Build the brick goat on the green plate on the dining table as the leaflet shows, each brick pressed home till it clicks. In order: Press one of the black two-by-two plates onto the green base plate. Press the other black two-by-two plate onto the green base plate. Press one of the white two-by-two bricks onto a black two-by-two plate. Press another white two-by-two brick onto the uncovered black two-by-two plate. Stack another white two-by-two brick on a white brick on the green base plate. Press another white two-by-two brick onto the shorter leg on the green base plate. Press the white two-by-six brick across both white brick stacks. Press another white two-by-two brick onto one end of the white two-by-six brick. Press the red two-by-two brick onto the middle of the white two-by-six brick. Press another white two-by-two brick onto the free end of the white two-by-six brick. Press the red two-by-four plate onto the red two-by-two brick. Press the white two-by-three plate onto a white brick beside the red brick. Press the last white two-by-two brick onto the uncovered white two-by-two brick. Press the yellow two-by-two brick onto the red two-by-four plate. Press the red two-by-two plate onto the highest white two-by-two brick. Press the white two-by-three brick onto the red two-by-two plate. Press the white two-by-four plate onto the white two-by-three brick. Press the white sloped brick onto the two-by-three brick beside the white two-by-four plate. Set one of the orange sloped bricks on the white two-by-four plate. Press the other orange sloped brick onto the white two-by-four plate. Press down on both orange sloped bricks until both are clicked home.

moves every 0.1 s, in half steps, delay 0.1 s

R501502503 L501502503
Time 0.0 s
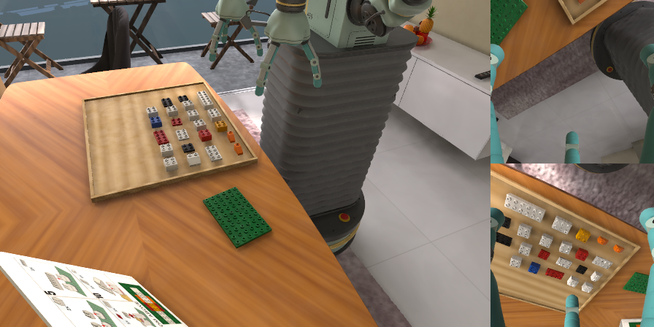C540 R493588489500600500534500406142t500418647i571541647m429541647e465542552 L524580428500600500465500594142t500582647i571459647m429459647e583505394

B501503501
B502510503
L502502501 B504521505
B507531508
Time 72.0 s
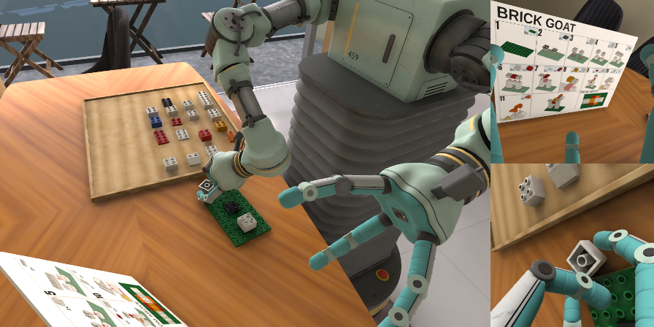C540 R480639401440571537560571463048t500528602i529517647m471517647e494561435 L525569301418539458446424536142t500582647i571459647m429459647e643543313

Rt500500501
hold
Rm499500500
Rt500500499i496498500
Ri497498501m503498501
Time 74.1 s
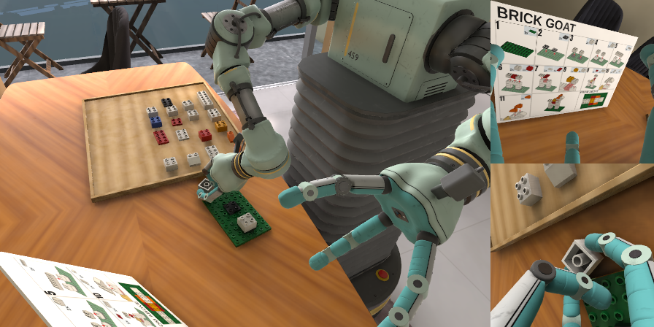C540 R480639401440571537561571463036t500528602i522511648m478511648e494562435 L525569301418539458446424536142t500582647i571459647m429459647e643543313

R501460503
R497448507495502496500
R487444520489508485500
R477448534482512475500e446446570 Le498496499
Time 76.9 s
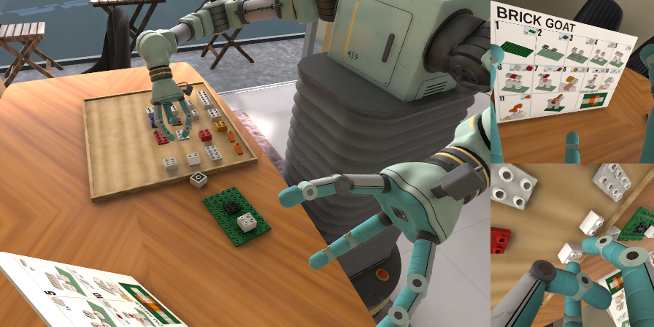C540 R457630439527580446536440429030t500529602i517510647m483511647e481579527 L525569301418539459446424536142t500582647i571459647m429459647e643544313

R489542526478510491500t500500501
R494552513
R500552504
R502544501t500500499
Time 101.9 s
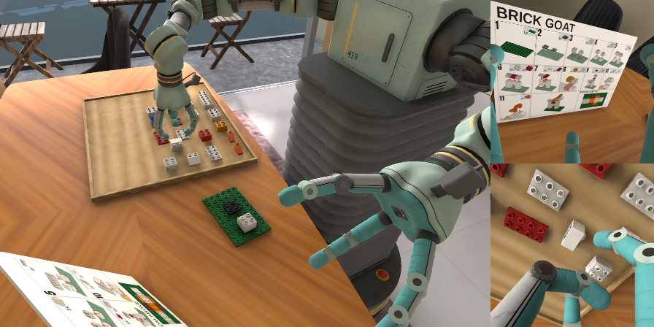C540 R456626440495599512540513409047t500527601i530517647m471517647e472561504 L525569301418539458446424536142t500582647i571459647m429459647e643543313

R500502500564500529500
R502502501565500530500t500500498
R501502503565500530500
R500506504562498529500
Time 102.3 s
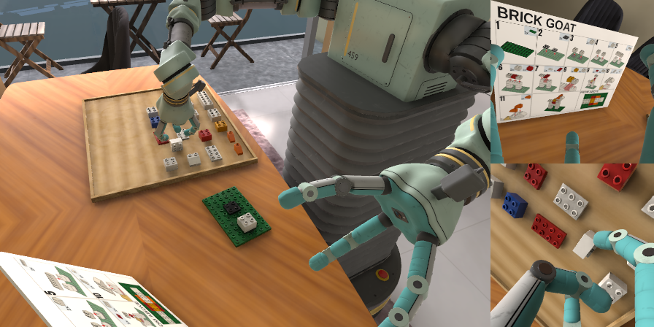C540 R456626440481587545536549421047t500527598i530517647m471517647e472554483 L525569301418539458446424536142t500582647i571459647m429459647e643543313

R498520504545498522500t500501501
R499538502t500501502
R501550503t500501502
R501554503t500501503
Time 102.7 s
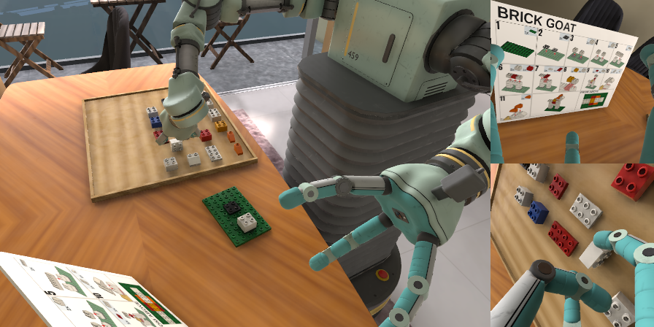C540 R455629441471571564529570435048t500528600i530517647m471517647e476553465 L525569301418539458446424536142t500582647i571459647m429459647e643543313

R501548503
R501538503
hold
R501512503
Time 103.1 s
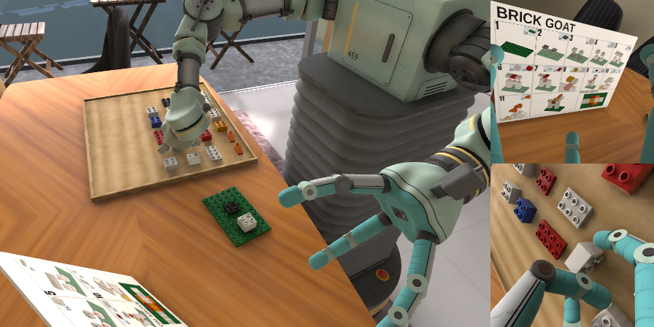C540 R455636441471571565529571436048t500528602i530517647m471517647e477559463 L525569301418539458446424536142t500582647i571459647m429459647e643543313

hold
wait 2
Ri496498500m504498500
Ri497499501m503498501
Ri497499501m503498501
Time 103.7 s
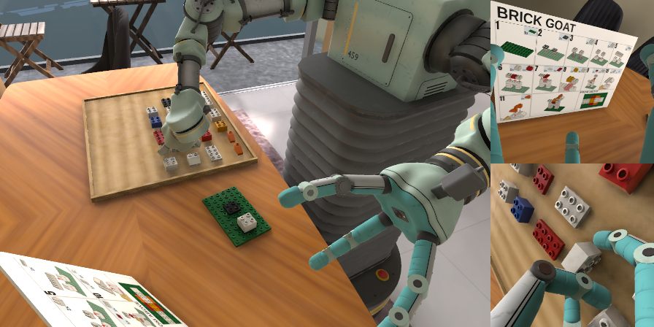C540 R455637441471571565529571436048t500529602i529517647m471517647e477560463 L525569301418539458446424536142t500582647i571459647m429459647e643543314

Ri497498501m503498501
Ri496498500m504498501
Ri496497500m504498500
Ri495497500m505497500
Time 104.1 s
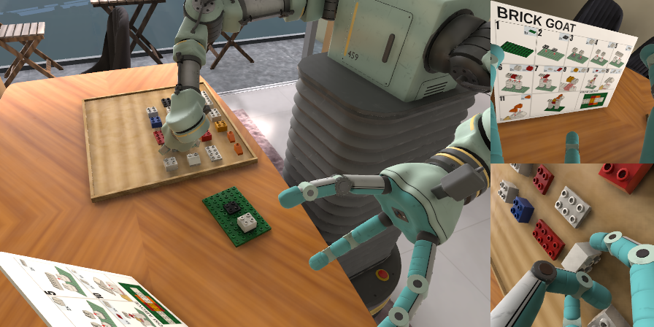C540 R455637441471571565529571436043t500528602i526515648m474515648e477560464 L525569301418539458446424536142t500582647i571459647m429459647e643543313

Ri495497499m505497499
Ri495497499m505497499
Ri494497498m506498498
Ri494498498
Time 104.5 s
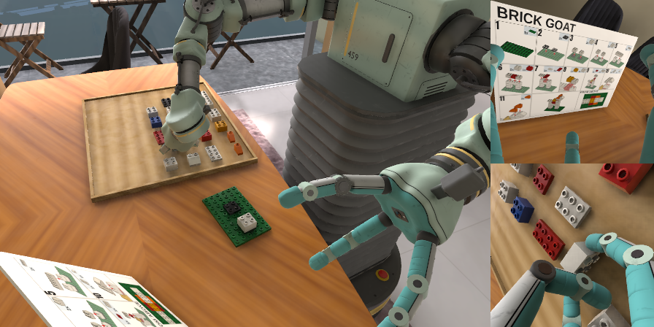C540 R455637441471571565529571436037t500529602i522512648m478512648e477560464 L525569301418539458446424536142t500582647i571459647m429459647e643543313

Ri494499499
Ri494500499m505499499
hold
R501496503
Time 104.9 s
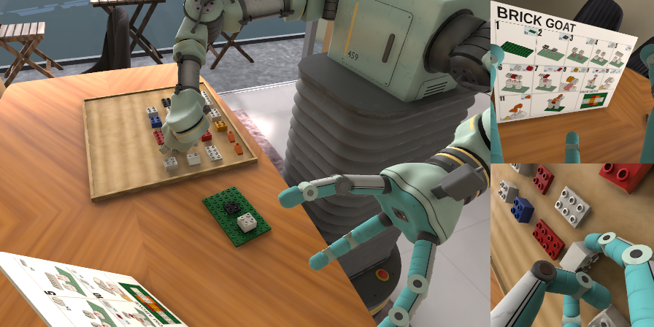C540 R455637441471571565529571436036t500529602i522511648m478511648e477560464 L525569301418539458446424536142t500582647i571459647m429459647e643543313

R501488503
R501472503
R501458503
R500450504493500497500
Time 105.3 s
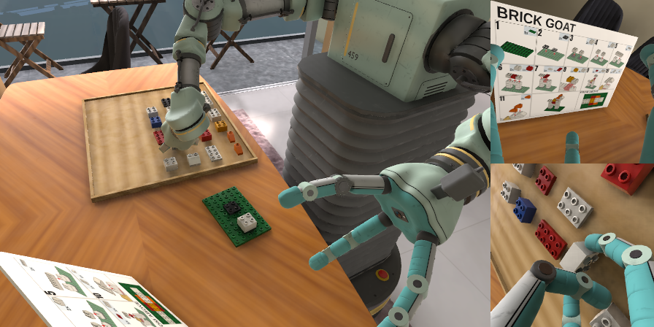C540 R455635441471571565529571436036t500528602i522511648m478511648e477559464 L525569301418539458446424536142t500582647i571459647m429459647e643543313

R499450506480502491500
R499458508468502484500
R498470510460502481500
R498480510459500480500
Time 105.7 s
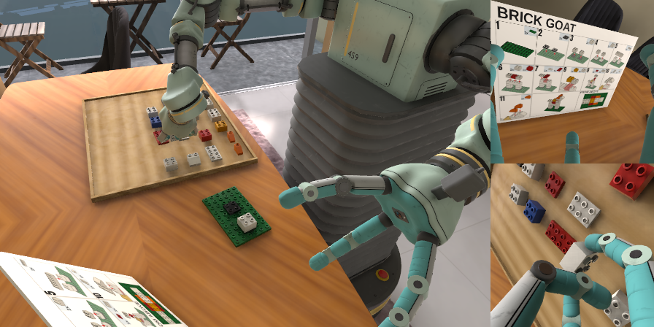C540 R455628441474577559532564430036t500529602i522511648m478511648e474553470 L525569301418539459446424536142t500582647i571459647m429459647e643543313

R498484510458500482500
R498490510458500482500
R498496510456500481500
R498500510456500481500
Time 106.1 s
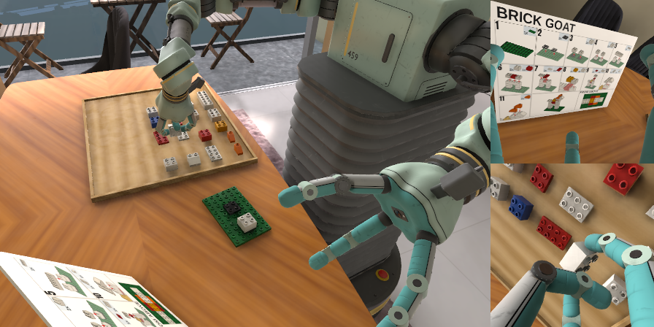C540 R455625442483590539537543418036t500528602i522511648m478511648e471553486 L525569301418539459446424536142t500582647i571459647m429459647e643543314

R496502509456500481500
R498504510456500481500
R499506508456500481500
R499506508456502481500
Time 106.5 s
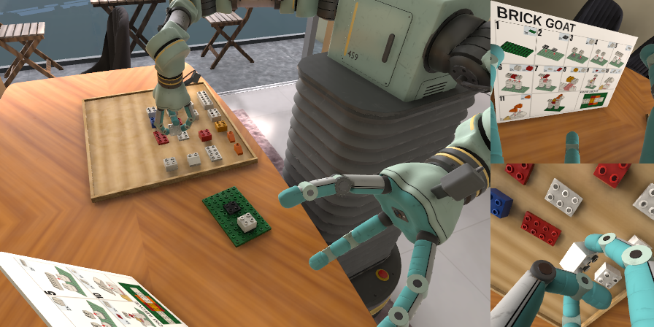C540 R455625442493598516541517410036t500529602i522511648m478511648e471558501 L525569301418539459446424536142t500582647i571459647m429459647e643544313

R499508508456502481500
R499508508459500480500
R499508508459500480500
R499508508456500481500
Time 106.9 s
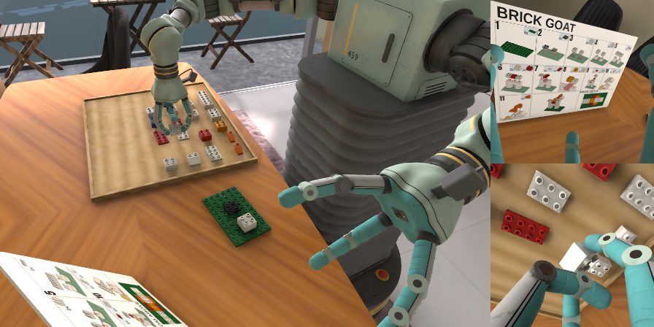C540 R455626442504600492541491409036t500529602i522511648m478511648e474564514 L525569301418539459446424536142t500582647i571459647m429459647e643544314

R499508506456500481500
R499512506456500481500
R499518506456500481500
R499524506456502481500
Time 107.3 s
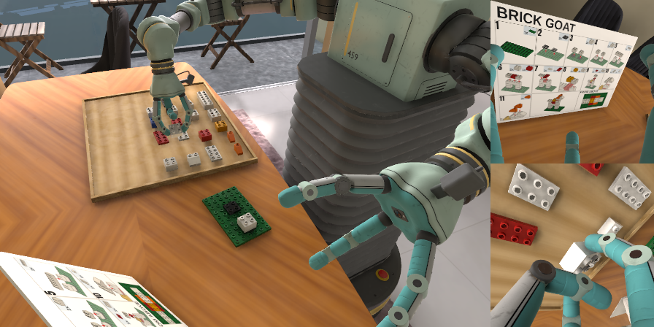C540 R455627442515594469539466414036t500529602i522511648m478511648e477571524 L525569301418539458446424536142t500582647i571459647m429459647e643544313

R498526504456502481500
R501528503456502481500
R499528502458500482500
R500536504465500485500
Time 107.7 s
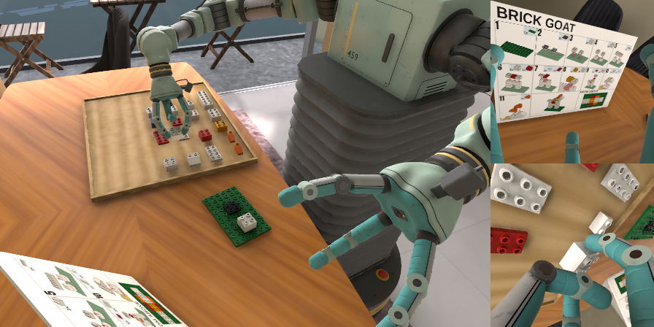C540 R455630442524582448533443425036t500529602i522511648m478511648e482578530 L525569301418539458446424536142t500582647i571459647m429459647e643543314

R499548502476500490500
R501554503
R502554501
R502544501
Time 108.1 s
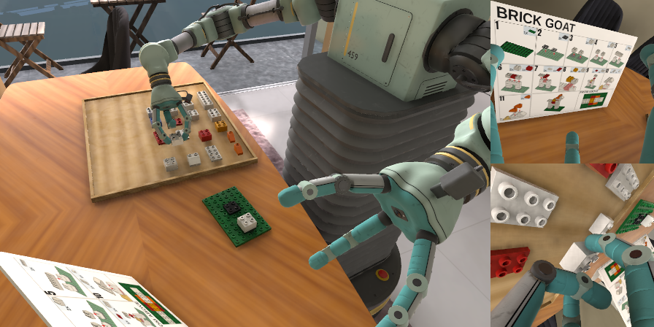C540 R455637442530571436529429435036t500528602i522511648m478511648e485585531 L525569301418539458446424536142t500582647i571459647m429459647e643543313

R502532501
R502520501
hold
hold
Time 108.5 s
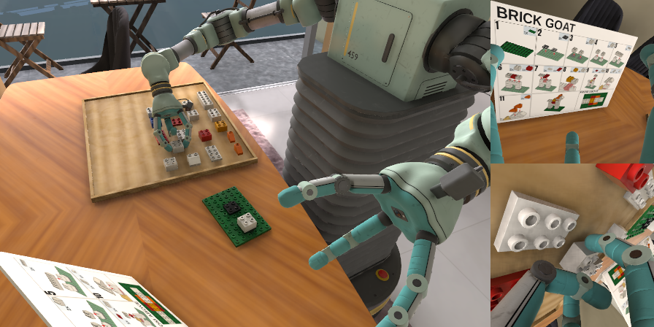C540 R455642442530570436529429436036t500529602i522511648m478511648e486588530 L525569301418539458446424536142t500582647i571459647m429459647e643543313

hold
Ri504502500m496502500
Ri503502499m497502499
hold
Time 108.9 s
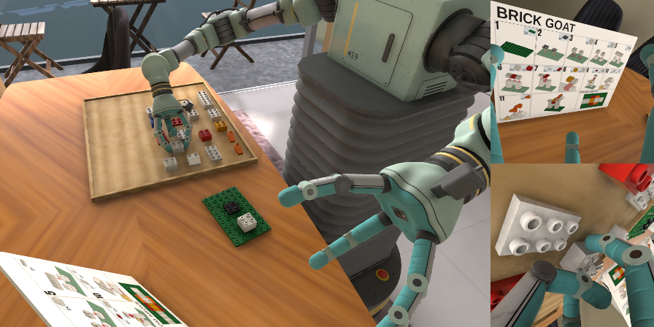C540 R455643442530570436529429436037t500528602i522512648m477511648e486588530 L525569301418539458446424536142t500582647i571459647m429459647e643543313

Ri504502499m497502499
Ri504503500m496503500
Ri504503500
Ri504503500m496503500
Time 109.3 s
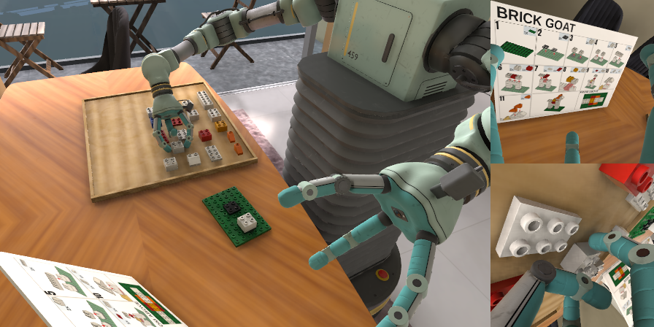C540 R455643442530571436529429435043t500529602i526514647m474514647e486588530 L525569301418539458446424536142t500582647i571459647m429459647e643543313

Rm497503499
hold
Ri501501499
hold
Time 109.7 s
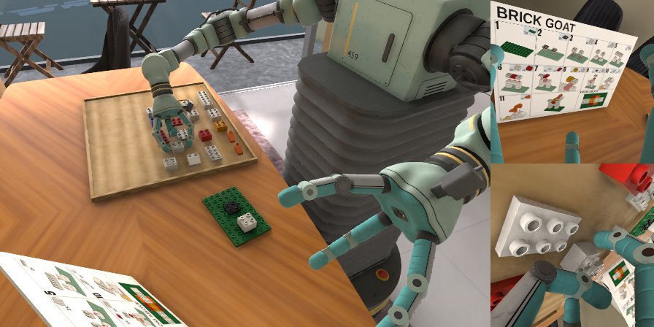C540 R455643442530571436529429436049t500529602i530517647m470517646e486588530 L525569301418539458446424536142t500582647i571459647m429459647e643543313

hold
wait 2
R498486510
R495468517502500501500
R491452520510500507500
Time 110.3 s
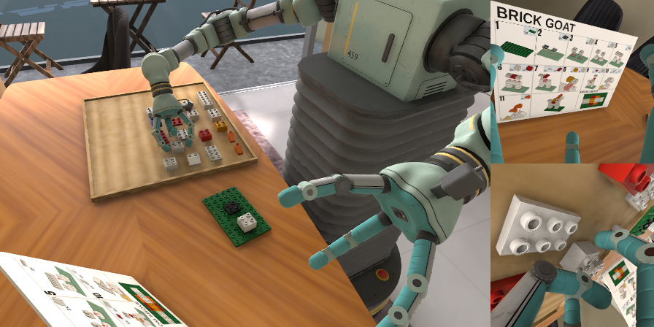C540 R455642443530571436529429435050t500528602i530517646m469518646e486588530 L525569301418539458446424536142t500582647i571459647m429459647e643543313

R493446517519500511500
R496450509530500515500
R502460501540500517500
R505468493544500519500
